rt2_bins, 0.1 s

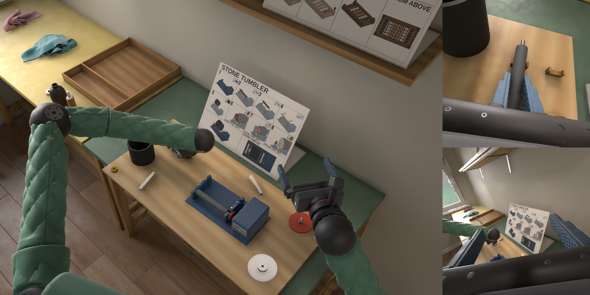R 660 -142 447, 75 66 -7, 66 -75 2, 110. L 837 416 33, 13 70 -70, 98 -19 0, 21. Base. Camera -13 -311 1248, 57 35 -74, 52 -86 0

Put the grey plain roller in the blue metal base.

0 128 128 128 128 128 128 0 128 128 132 128 128 128 255 128 128 128
